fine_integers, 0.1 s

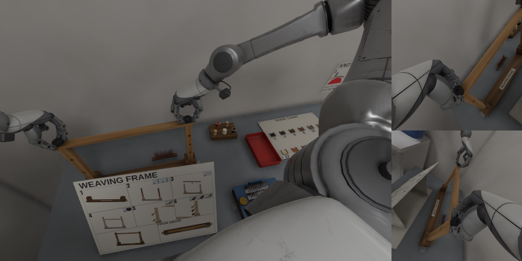R 489 -262 308, 0 0 -100, 59 81 1, 22, tips 15 30 134, 27 68 135, 7 70 135, -11 46 60. L 634 129 306, 0 1 -100, -74 68 0, 22, tips 16 -32 134, 26 -70 135, 7 -70 135, -11 -47 60. Base. Head -34 49. Camera 120 -45 735, 54 -37 -75, -56 -83 0
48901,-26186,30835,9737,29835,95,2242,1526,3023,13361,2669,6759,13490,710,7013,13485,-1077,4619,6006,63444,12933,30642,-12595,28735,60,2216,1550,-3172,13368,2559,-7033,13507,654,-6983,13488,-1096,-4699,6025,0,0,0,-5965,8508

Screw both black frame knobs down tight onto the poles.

48936,-26160,30884,8216,30243,-63,2340,1540,2998,13346,2656,6865,13476,699,7102,13471,-1073,4536,6071,63393,12906,30742,-14022,28074,79,2331,1557,-3159,13411,2556,-7099,13503,653,-7060,13482,-1095,-4706,6024,0,7,3,-5962,8508
